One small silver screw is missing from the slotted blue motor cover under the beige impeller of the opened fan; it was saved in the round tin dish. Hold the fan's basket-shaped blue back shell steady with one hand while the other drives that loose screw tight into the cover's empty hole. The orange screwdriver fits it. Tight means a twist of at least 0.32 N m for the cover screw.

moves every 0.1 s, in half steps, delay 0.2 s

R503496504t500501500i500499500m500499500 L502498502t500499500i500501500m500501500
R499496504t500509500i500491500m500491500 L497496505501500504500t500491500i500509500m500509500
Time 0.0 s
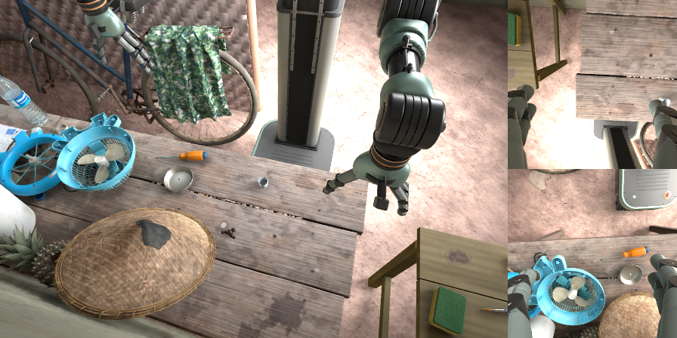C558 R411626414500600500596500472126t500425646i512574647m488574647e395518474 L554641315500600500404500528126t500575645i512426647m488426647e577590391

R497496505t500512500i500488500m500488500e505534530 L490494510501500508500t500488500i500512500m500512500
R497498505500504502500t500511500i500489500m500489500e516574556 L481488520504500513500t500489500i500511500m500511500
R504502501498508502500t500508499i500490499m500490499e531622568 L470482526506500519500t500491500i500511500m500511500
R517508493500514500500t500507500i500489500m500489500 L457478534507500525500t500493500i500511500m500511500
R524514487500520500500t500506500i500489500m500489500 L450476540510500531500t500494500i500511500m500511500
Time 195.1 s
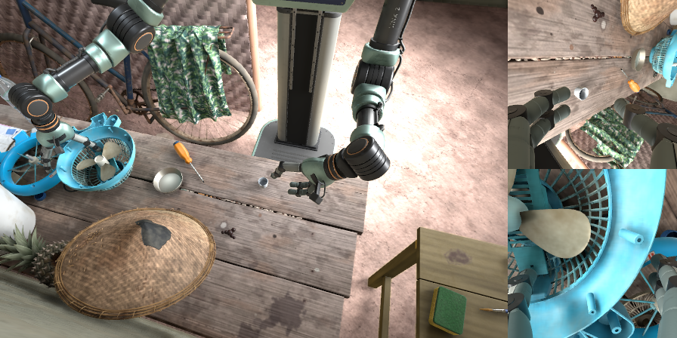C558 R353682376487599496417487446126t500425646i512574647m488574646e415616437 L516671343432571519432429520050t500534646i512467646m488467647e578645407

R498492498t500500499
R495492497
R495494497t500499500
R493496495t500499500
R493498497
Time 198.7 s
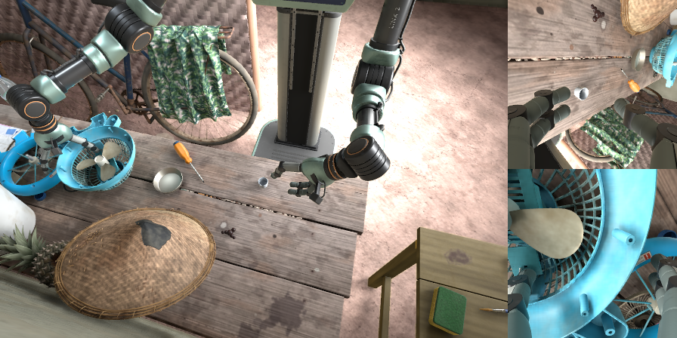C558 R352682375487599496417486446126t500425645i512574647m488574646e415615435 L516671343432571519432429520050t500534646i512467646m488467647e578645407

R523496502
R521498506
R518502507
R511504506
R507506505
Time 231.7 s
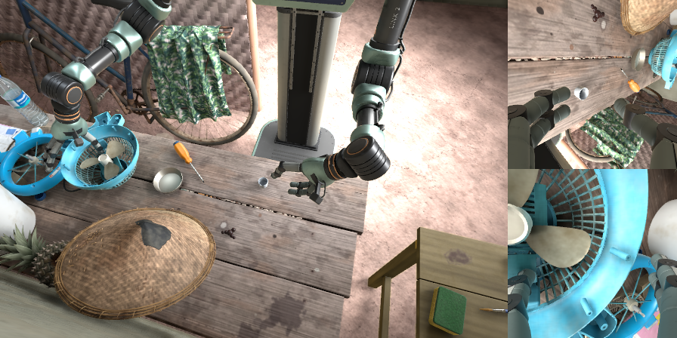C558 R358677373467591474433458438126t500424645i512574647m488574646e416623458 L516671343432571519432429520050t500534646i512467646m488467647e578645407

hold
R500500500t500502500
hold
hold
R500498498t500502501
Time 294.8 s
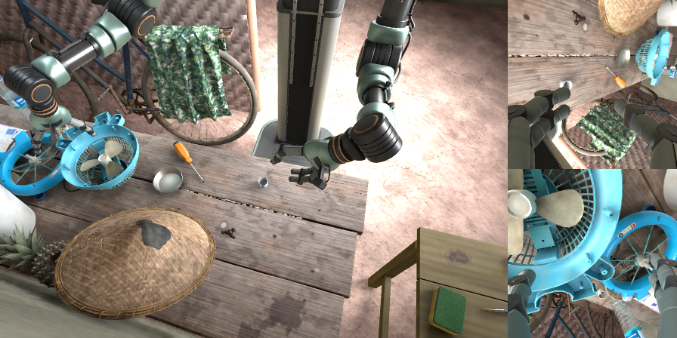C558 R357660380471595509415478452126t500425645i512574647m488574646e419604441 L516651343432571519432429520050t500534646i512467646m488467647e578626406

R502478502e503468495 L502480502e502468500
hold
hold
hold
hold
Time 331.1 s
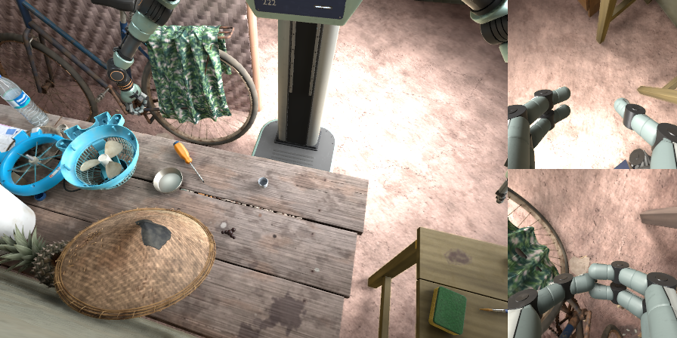C558 R362739481502600503440503420000t500494629i512504630m488504630e418625488 L695723355515596476414501448050t500534646i512467646m488467647e658613422

R500454502e500454500 L500454502e500456500
R500456500e500456500 L500456502e500456500
R500460500e499460496 L500458500e498460498
R500460500e501460496 L500460500e498462498
R502456500e500456500 L500456502e500458500
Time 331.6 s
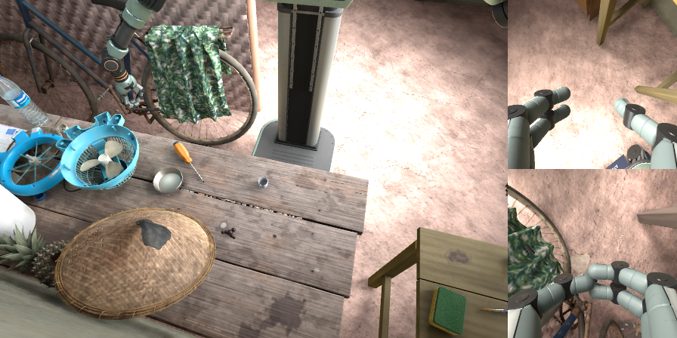C558 R362728481502600503440503420000t500494629i512504630m488504630e418614488 L695711355515596476414501448050t500534646i512467646m488467647e658602422

R500454500e500456502 L500454502e500456500
R500454502e498454502 L500452500e502454500
R500456502e500458498 L500456500e500458498
R500456500e499458496 L500458500e498460498
R500462500e502464487 L500464500e494466499
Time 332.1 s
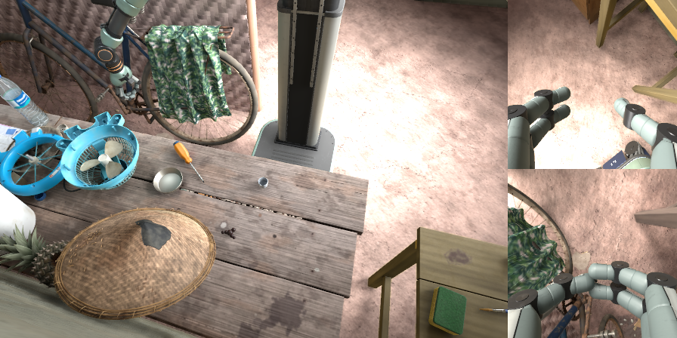C558 R362716481502600503440503420000t500494629i512504630m488504630e418602488 L695700355515596476414501448050t500534646i512467646m488467647e658590422

R500472500e502474479 L500472500e491476497
R500484500e501484486 L500482500e495486497
hold
hold
hold
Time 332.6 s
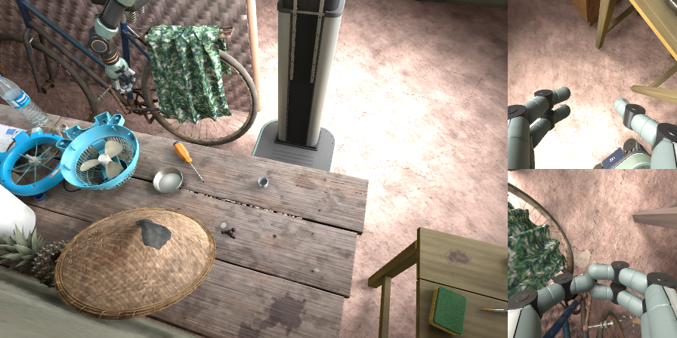C558 R362709481502600503440503420000t500494629i512504630m488504630e418596485 L695693355515596476414501448050t500534646i512467646m488467647e656585422

hold
hold
R498488490500502500500 L489494494502504502500
R496474478500506500500 L473490487503508504500
R494458467498508500500 L458484479503514506500
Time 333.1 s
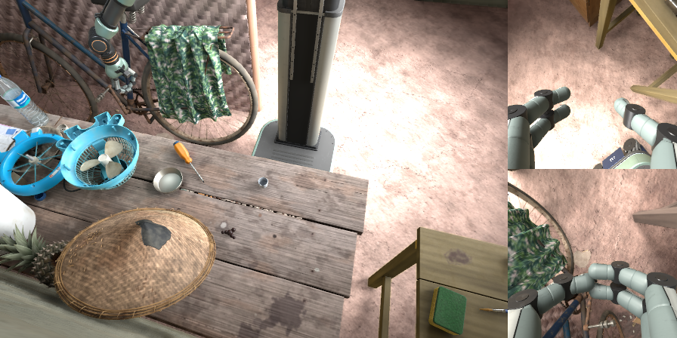C558 R362709481502600503439503420000t500494629i512504630m488504630e418596486 L695693355515596476414501448050t500534646i512467646m488467647e657585422

R494446456498510500500 L443480476505518507500
R494438446498512500500 L424476473508522511500
R493434440498514500500 L408474474508526513500
R493430438498514500500 L399472480510530512500
R493430438498514500500 L396472488510530510500
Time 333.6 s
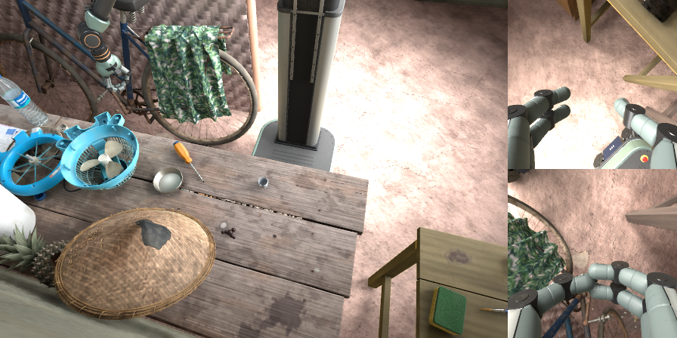C558 R360695468501600502432502427000t500494629i512504630m488504630e413584495 L677687348504598480406496465050t500534646i512467646m488467647e659581420

R494428434498516500500 L394472499512530510500
R498430433498516500500 L396472509514532510500
R508436431498516500500 L402472518516532509500
R515442428498516500500 L407470527518532507500
R523450425498518500500 L428472538521530502500
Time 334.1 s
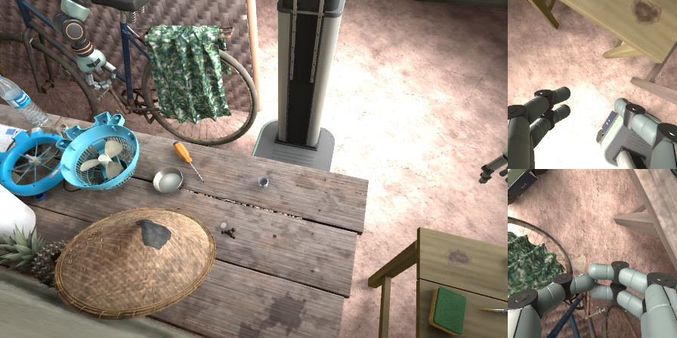C558 R359679453500600501423501436000t500494629i512504630m488504630e403567492 L652681348493599491401492489050t500534646i512467646m488467647e660578419

R529454426500518500500 L444472539524526498500
R537458422500516500500 L441464509517522495500
R539460422500516500500 L430456472508518497500
R539464424498518500500 L427454446500514498500
R539466424498518500500 L427454436494510501500
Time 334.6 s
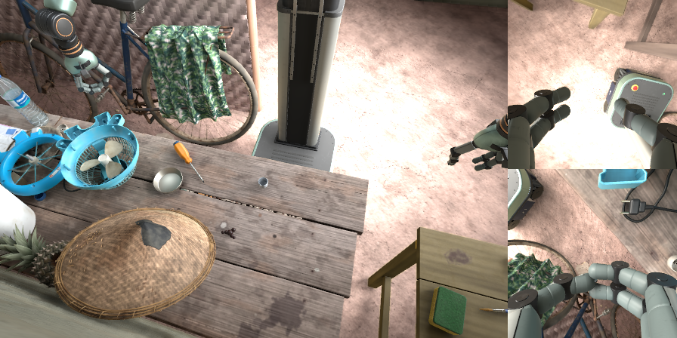C558 R367666432500600501414500448000t500494629i512504630m488504630e401564488 L633673354494599509401493511050t500534646i512467646m488467647e657584418

R543470423500518498500 L427452432491506504500
R547474424500518498500 L427450434489504506500
R554482427500518500500 L426450440489502506500
R559490432500520500500 L427450444487502508500
R563498434500520500500 L423452447488502510500
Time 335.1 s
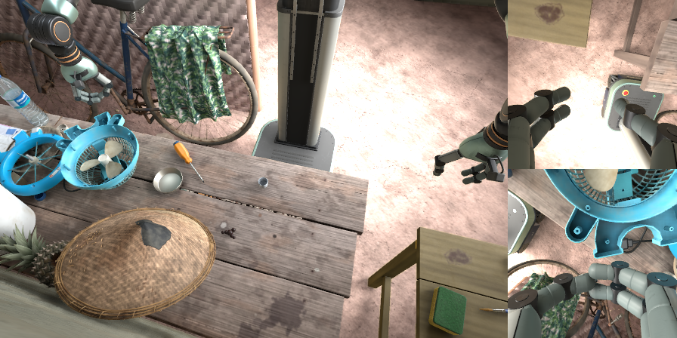C558 R378659412500600500407500463000t500494629i512504630m488504630e406582482 L614660337492600503402491519050t500534646i512467646m488467647e643599409

R567502435500520500500 L418452450488502512500
R568508437498520500500 L413456457491502516500
R570510439498520500500 L406462464491502520500
R569512441500520502500 L404476475496500525500
R571512440500522500500 L399488484501498528500
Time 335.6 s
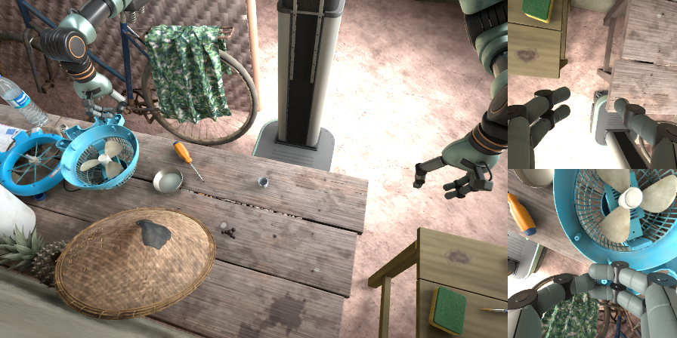C558 R394659394500600500402500481000t500494629i512504630m488504630e420602469 L592648323481598494404482522050t500534646i512467646m488467647e627607400

R569516445500522500500 L401502490508496531500
R568522451500520500500 L404514497514494530500
R569526455500520500500 L409524504519492529500
R570530459500520500500 L416530509523492528500
R568534461500520500500 L423534514527492526500
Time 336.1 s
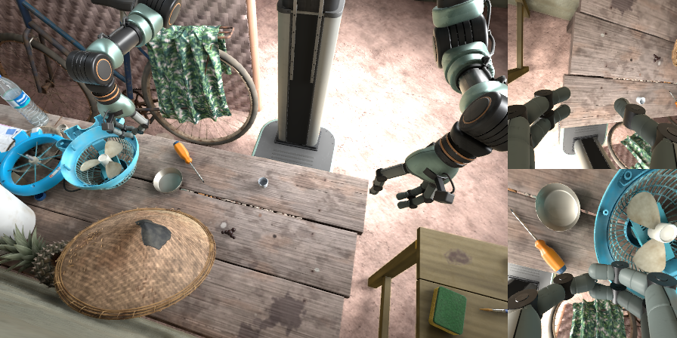C558 R414665378500600500400500502000t500494629i512504630m488504630e438615453 L562649320454589500412455515050t500534646i512467646m488467647e610613395

R567536466500518500500 L430534519527490524500
R567536466498518500500 L431536523528490521500
R565536468498520502500 L434536526528490521500
R563538468500520500500 L434534528528490519500
R563538468500518500500 L435534532530490519500
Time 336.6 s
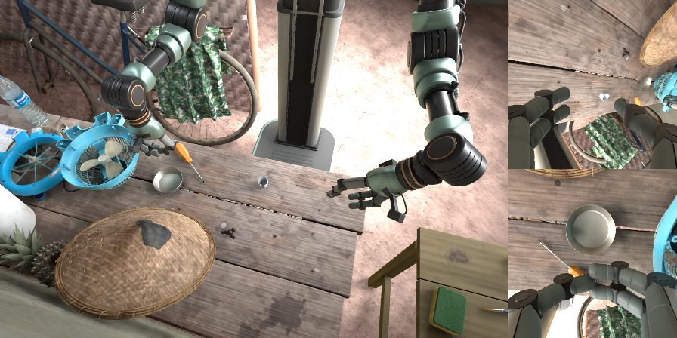C558 R432675368500600500402500520000t500494629i512504630m488504630e456619444 L543658325436575516424436494050t500534646i512467646m488467647e597615393

R554540474500514500500 L437532534530490517500
R547544479498512500500 L440534537530490517500
R536546485498508500500 L440534541531488517500
R525542491500504500500 L440530541531488515500
R515536495500502500500 L441530543531488515500
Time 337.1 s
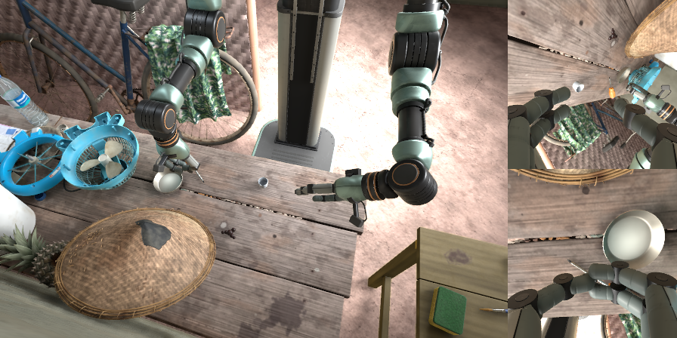C558 R445687361500600500405500532000t500494629i512504630m488504630e468619437 L526668334423557528436430468050t500534646i512467646m488467647e588615393

R510528498 L443530545531488513500
R506516501 L445530546533486512500
L446526548532486510500
L452524547532486508500
L454524547530486507500
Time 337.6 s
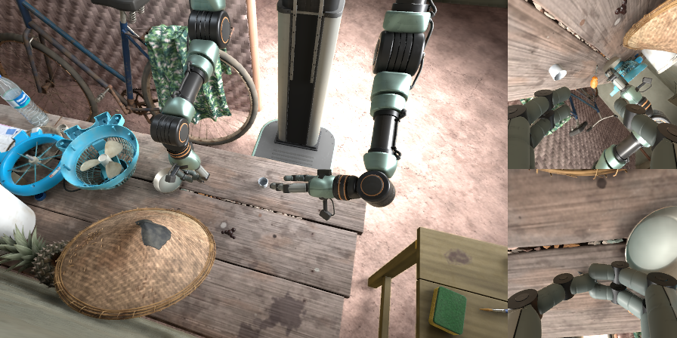C558 R448693360500600500406500533000t500494629i512504630m488504630e469619435 L512675344414540533449435444050t500534646i512467646m488467647e580615394

L464520539525488506500
L472516534521490504500
L480510522515494503500
L487508519511496502500
L494502509
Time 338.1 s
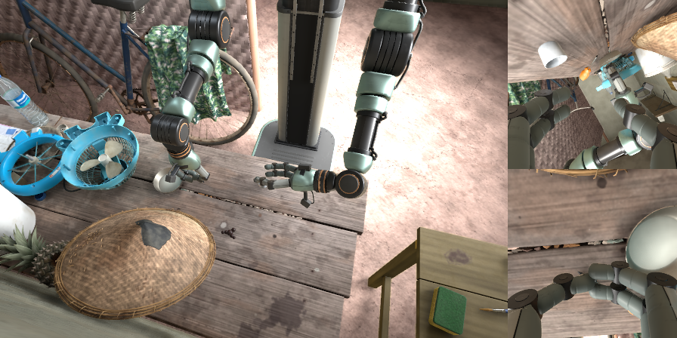C558 R448693360500600500406500533000t500494629i512504630m488504630e469619435 L501681355409526531459450424050t500534646i512467646m488467647e575615395

hold
hold
hold
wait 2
R500496502 L503496504
hold
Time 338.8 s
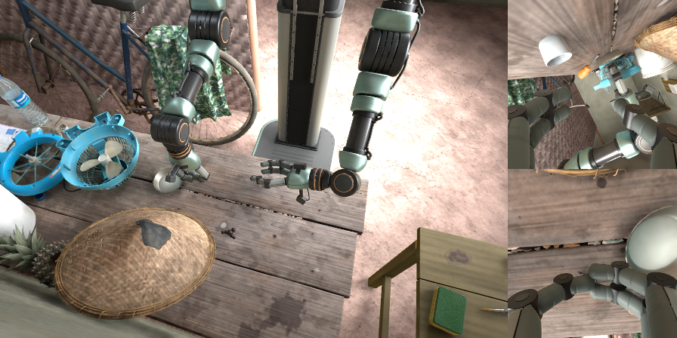C558 R448693360500600500406500533000t500494629i512504630m488504630e469619435 L500681356408526531460451423050t500534646i512467646m488467647e574615395

hold
hold
hold
R500502502500496500500
R503506504500492500500
R503510504500486500500
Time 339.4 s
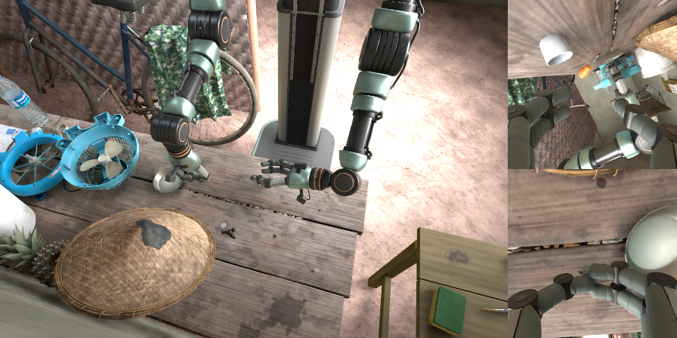C558 R448693360500600500405500531000t500494629i512504630m488504630e469619435 L500681356408526531460451423050t500534646i512467646m488467647e574615396

R505514503500480500500
R505516503498476500500
R505518503498474500500
R505516505500478500500
R505512503500484500500
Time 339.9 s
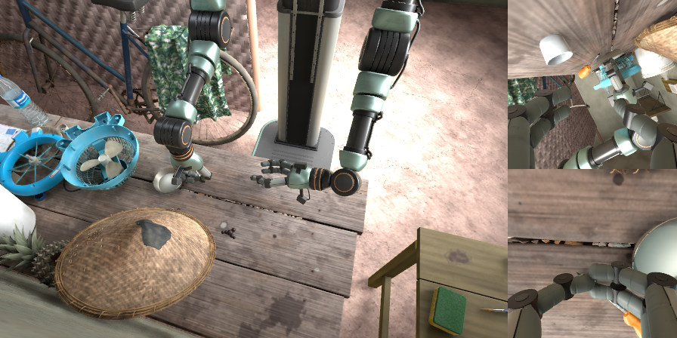C558 R449697361500600500401500515000t500494629i512504630m488504630e469619435 L500681356408526531460451423050t500534646i512467646m488467647e574615396

R502510502500490500500
R500508502
R500508502500498500500
R500508502
R500506500
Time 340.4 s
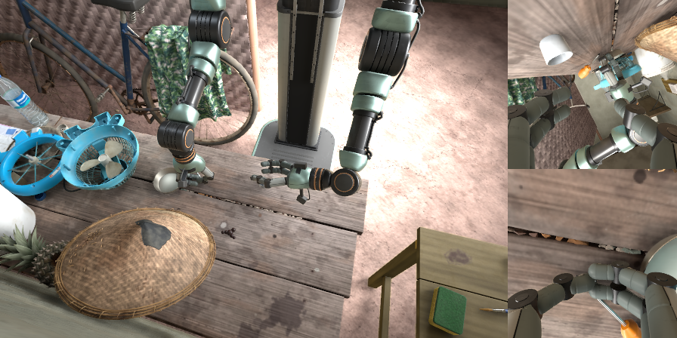C558 R449701361500600500400500506000t500494629i512504630m488504630e469618435 L500681356408526531460451423050t500534646i512467646m488467647e574615396

R500506502
hold
R500500502
hold
hold
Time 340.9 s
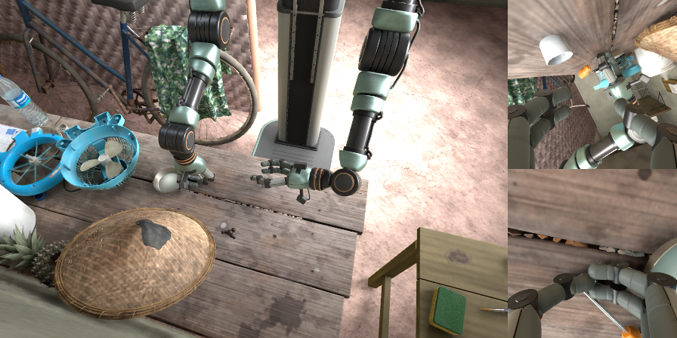C558 R449702361500600500400500506000t500494629i512504630m488504630e469618434 L500681356408526531460451423050t500534646i512467646m488467647e574615396

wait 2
Rt500499500i500501500m500501500
Rt500497500i500502500m500503500
Rt500496500i500504500m500504500
Rt500495500i500505500m500505500
Rt500492501i500507501m500508501
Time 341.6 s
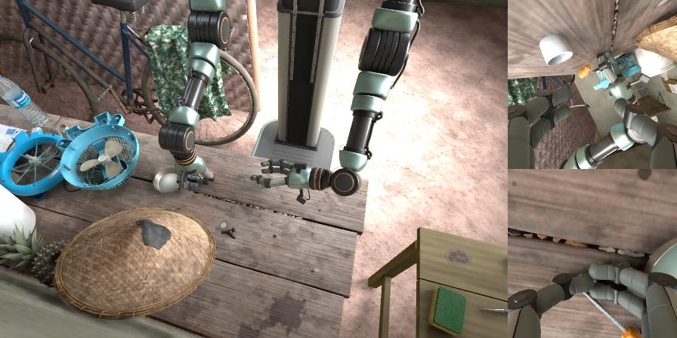C558 R449702361500600500400500506000t500492629i512506630m488505630e469618434 L500681356408526531460451423050t500534646i512467646m488467647e574615396

Rt500492501i500506501
Rt500492501i500505501
Ri500504501m500504501
Rt500496501
Rt500498501
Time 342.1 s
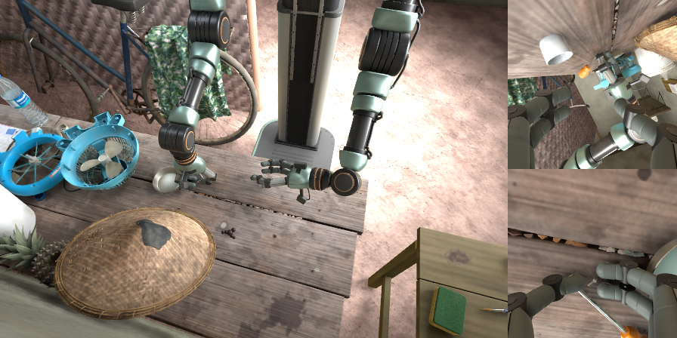C558 R449702361500600500400500506014t500482629i512513630m488513630e469618434 L500681356408526531460451423050t500534646i512467646m488467647e574615396

Rt500499501m500502501
Rt500500501
Rt500502500i500499500m500500499
Rt500504499m500498499
Ri500498499
hold
R500492502
R500482502t500501500
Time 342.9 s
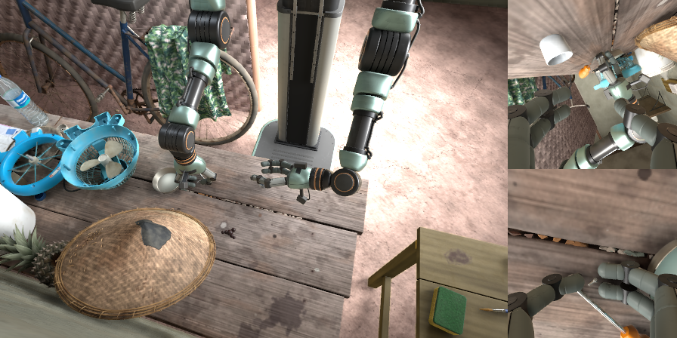C558 R449702361500600500400500506012t500484629i512513630m488513630e469618434 L500681356408526531460451423050t500534646i512467646m488467647e574615396

R503474504498498500500t500500501i500501501m500502501
R507476507498494498500
R514482512500486498500
R519486517500480498500
R527488524499472496500
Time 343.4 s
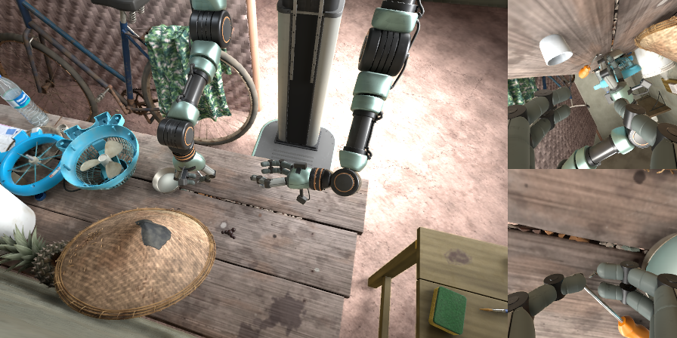C558 R450698362501600499400501503012t500485629i512513630m488514630e470619437 L500681356408526531460451423050t500534646i512467646m488467647e574615396

R532486531499468496500
R534486532499466496500
R534486532499464494500
R534486532499462494500
R534486530499464494500
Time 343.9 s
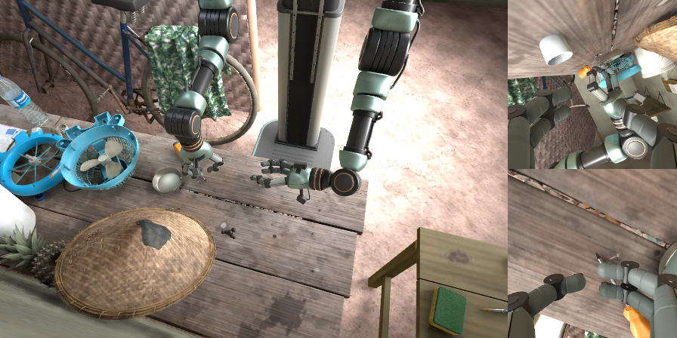C558 R459694369505600499404504472012t500485630i512513631m488514631e476622446 L500681356408526531460451423050t500534646i512467646m488467647e574615396

R536486530499464496500
R532486529499466496500
R527488526499470496500
R524490522499476496500
R517494517502484498500
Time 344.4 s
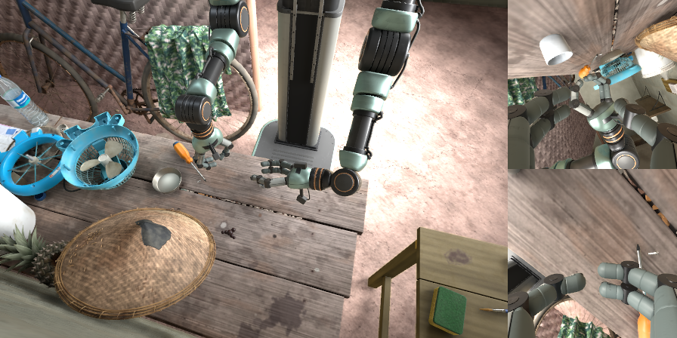C558 R466691376508600500416507446012t500485630i512513631m488514631e483623453 L500681356408526531460451423050t500534646i512467646m488467647e574615396

R510496510502488498500
R505496505
hold
hold
hold
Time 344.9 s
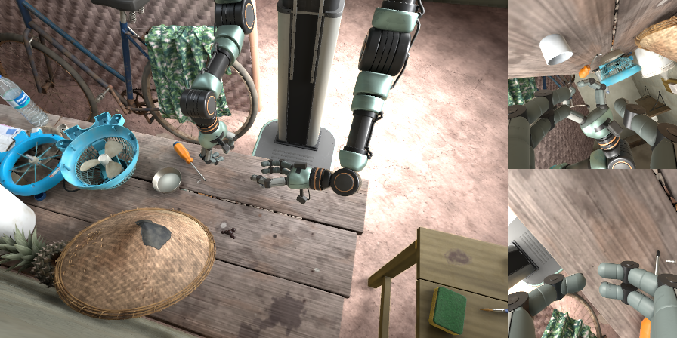C558 R470690379510599502424509436012t500485630i512513631m488514631e485622454 L500681356408526531460451423050t500534646i512467646m488467647e574615396

Rt500498502i500503502m500502502
Rt500486512i500515512m500514512
Rt500465518i500537518m500536518
Rt500449514i500549514m500549514
Rt500456505i500545505m500545505
Rt500474499
Rt500490498
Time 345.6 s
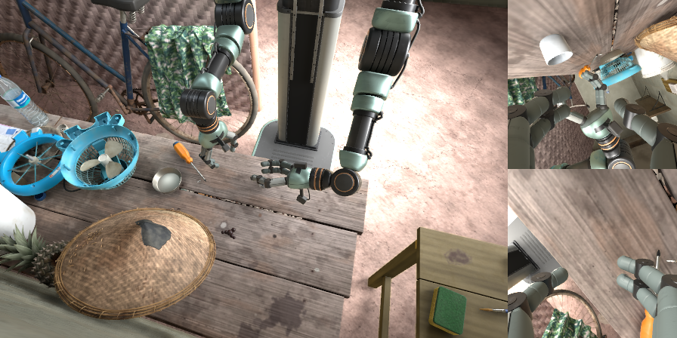C558 R470690379510599502423509436092t500445648i512554649m488553649e485622454 L500681356408526531460451423050t500534646i512467646m488467647e574615396

Ri500505498m500505498
Rt500497499
hold
R500504502i500501500m500501500
R500514502498500500500t500499500
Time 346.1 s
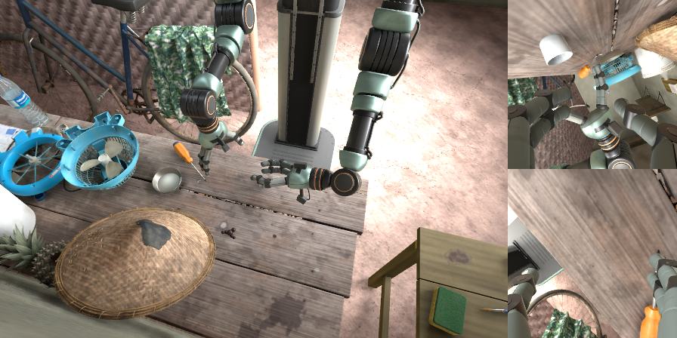C558 R470690379510599502423509436126t500427646i512573647m488573647e485622454 L500681356408526531460451423050t500534646i512467646m488467647e574615396

R502522502
R502526502
R500520500
R496512499
R493504497
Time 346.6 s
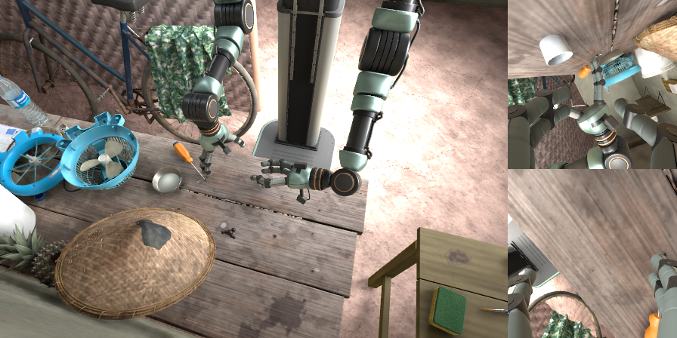C558 R470695379510599501423509436126t500425646i512574647m488574647e484623454 L500681356408526531460451423050t500534646i512467646m488467647e574615396

R493500495
R493498495
R493498495
hold
hold
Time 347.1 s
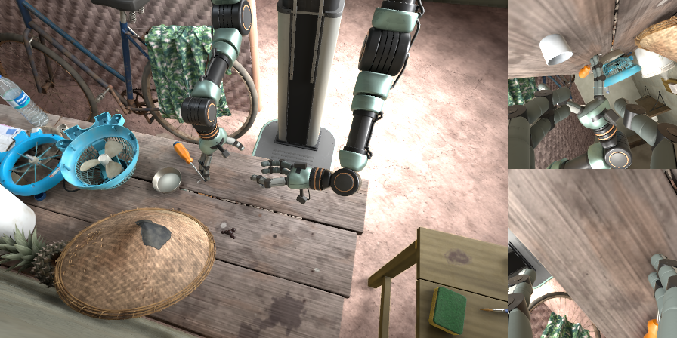C558 R468696378510599501423508436126t500425646i512574647m488574647e482623452 L500681356408526531460451423050t500534646i512467646m488467647e574615396

R502496502
R502490502
R500484498
R494480491
R486484480
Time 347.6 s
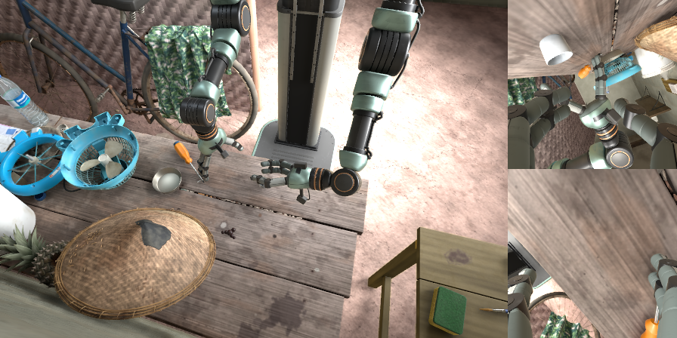C558 R468695377510599501423508436126t500425646i512574647m488574647e482623452 L500681356408526531460451423050t500534646i512467646m488467647e574615396

R479490471
R476498470
R477504472
R482508481
R490510492
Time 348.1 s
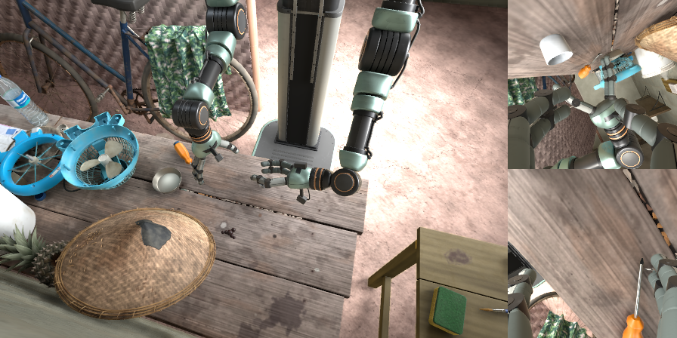C558 R464693371510599501423509436126t500425646i512574647m488574647e477622445 L500681356408526531460451423050t500534646i512467646m488467647e574615396

R498508498
R500504500
R500500502
hold
hold
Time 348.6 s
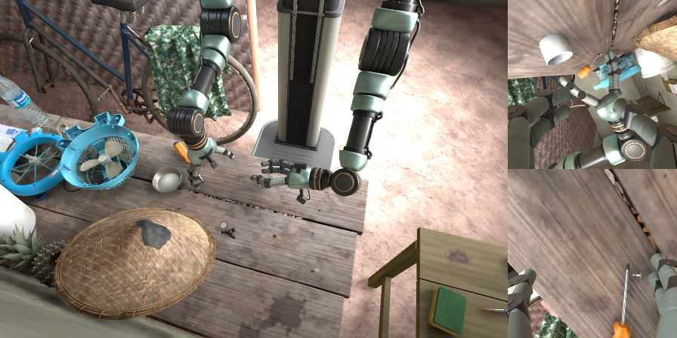C558 R462695369510599501423509436126t500425646i512574647m488574647e476621444 L500681356408526531460451423050t500534646i512467646m488467647e574615396

hold
R500500502
R500502502
R503502504
R503502504
R503502504
R503500504
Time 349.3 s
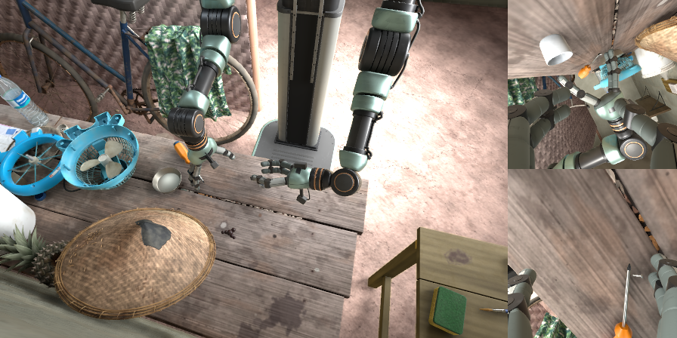C558 R462696369510599501423508436126t500425646i512574647m488574647e476621444 L500681356408526531460451423050t500534646i512467646m488467647e574615396

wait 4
R502500502
R503500504
R505500505
R507498507
R507498507
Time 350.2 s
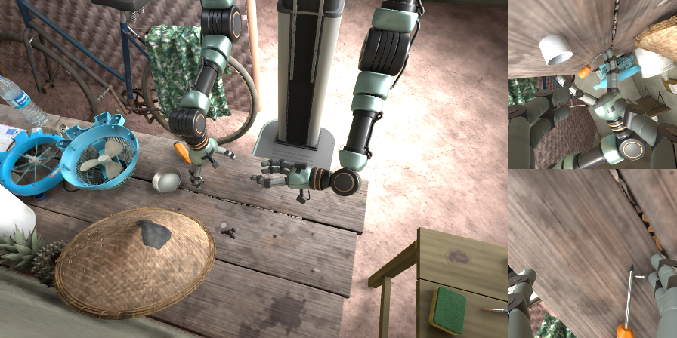C558 R462696370510599501423508436126t500425646i512574647m488574646e476622445 L500681356408526531460451423050t500534646i512467646m488467647e574615396

R507498507
R509496506
R510494508m500499500
R510492508
R510492508
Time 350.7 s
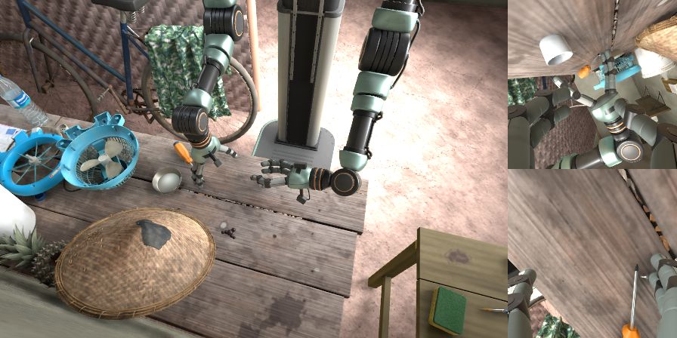C558 R464696371510599501423508436126t500425646i512574647m488575646e478622446 L500681356408526531460451423050t500534646i512467646m488467647e574615396

R508492509
R507494507
R507496507
hold
R503498504
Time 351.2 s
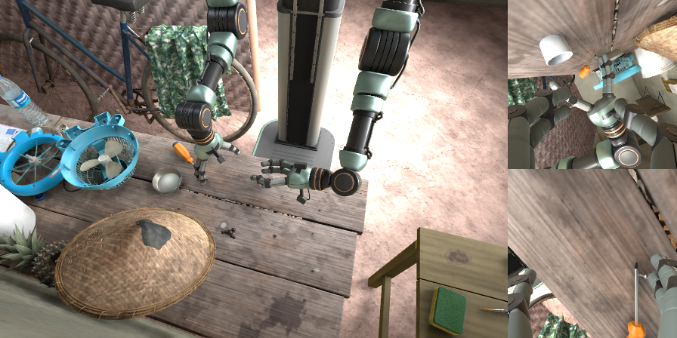C558 R467695373510599501423508436126t500425646i512574647m488574646e481622448 L500681356408526531460451423050t500534646i512467646m488467647e574615396

hold
hold
hold
R501496504
R503496504
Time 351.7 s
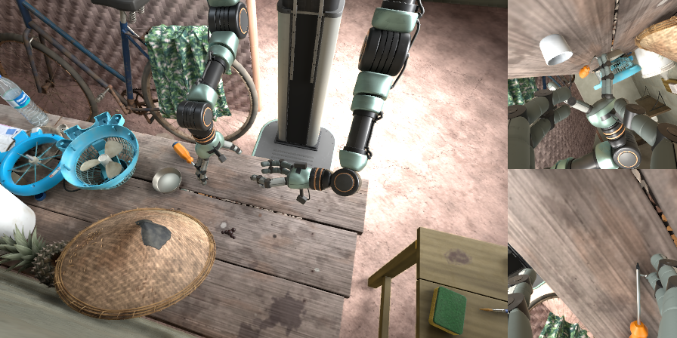C558 R467695373510599501423509436126t500425646i512574647m488574646e481622448 L500681356408526531460451423050t500534646i512467646m488467647e574615396

R505496505
R505496507
R505496505
R503498504
hold
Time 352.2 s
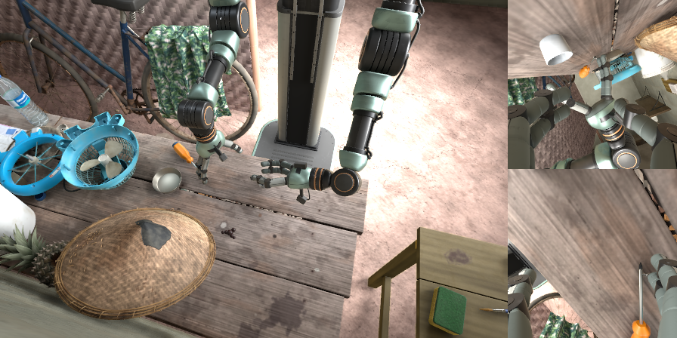C558 R468694374510599501423509436126t500425646i512574647m488574646e482622449 L500681356408526531460451423050t500534646i512467646m488467647e574615396

R500498502
hold
hold
R501498504
hold
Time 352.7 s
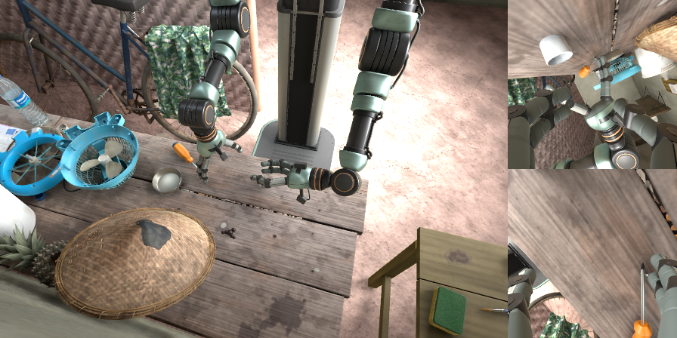C558 R468694374510599501423509436126t500425646i512574647m488574646e482622449 L500681356408526531460451423050t500534646i512467646m488467647e574615396

R503500504
R503500504
R503498504
R503498504
R503498504
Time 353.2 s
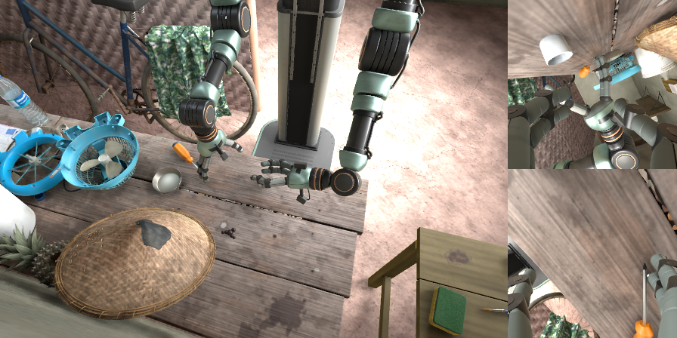C558 R468694375510599501423508436126t500425646i512574647m488574646e483622450 L500681356408526531460451423050t500534646i512467646m488467647e574615396

hold
hold
R502498502
hold
Rm500499501
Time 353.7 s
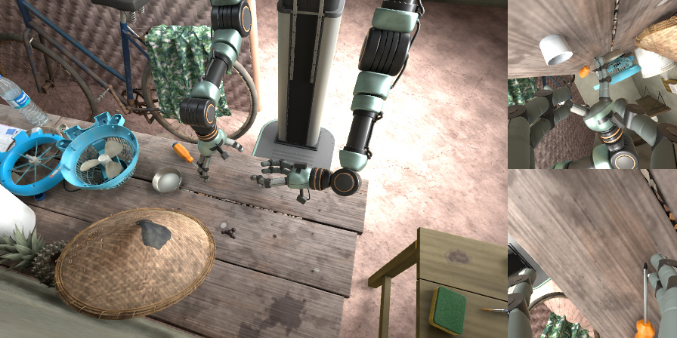C558 R469694375510599501423508436126t500425646i512574647m488574646e483622450 L500681356408526531460451423050t500534646i512467646m488467647e574615396

hold
Rm500499501
hold
hold
hold
